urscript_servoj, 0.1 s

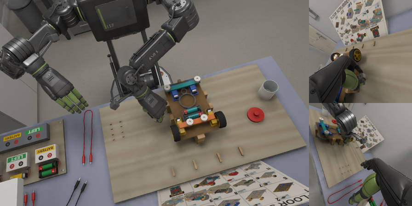R joints 82 51 -43 103 85 -96 13, 479 -229 1070, 0 0 -100, 82 57 0, 96, tips 15 -12 123, 21 106 124, 4 106 125, -13 107 122, -28 104 102. L joints 107 6 -109 72 76 -87 102, 589 33 929, -3 0 -100, -80 -60 2, 5, tips 15 -32 124, 16 -60 125, 6 -44 65, -9 -41 57, -21 -41 52. Torso joints 328. Base. Camera 930 26 1712, -46 2 -89, 26 96 -11
servoj([1.4381, 0.8964, -0.7439, 1.8029, 1.4862, -1.6679, 0.2244]) # right
rq_move(0) # right
set_thumb([0.015, -0.012, 0.123]) # right
set_index([0.021, 0.106, 0.124]) # right
set_middle([0.004, 0.106, 0.125]) # right
set_ring([-0.013, 0.107, 0.122]) # right
set_little([-0.028, 0.104, 0.102]) # right
servoj([1.8678, 0.0966, -1.8979, 1.2584, 1.3326, -1.5239, 1.7855]) # left
rq_move(242) # left
set_thumb([0.015, -0.032, 0.124]) # left
set_index([0.016, -0.060, 0.125]) # left
set_middle([0.006, -0.044, 0.065]) # left
set_ring([-0.009, -0.041, 0.057]) # left
set_little([-0.021, -0.041, 0.052]) # left
set_torso([0.328])
set_base([0.000, 0.000, 0.0000])

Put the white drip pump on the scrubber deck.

servoj([1.4378, 0.8954, -0.7447, 1.8013, 1.4849, -1.6673, 0.2235]) # right
servoj([1.9204, 0.1477, -1.8788, 1.2597, 1.4461, -1.6900, 1.9028]) # left
rq_move(255) # left
set_thumb([0.016, -0.045, 0.120]) # left
set_index([0.017, -0.049, 0.121]) # left
set_middle([0.006, -0.044, 0.063]) # left
set_ring([-0.010, -0.042, 0.056]) # left
set_little([-0.021, -0.042, 0.052]) # left
set_base([0.000, 0.000, -0.0001])
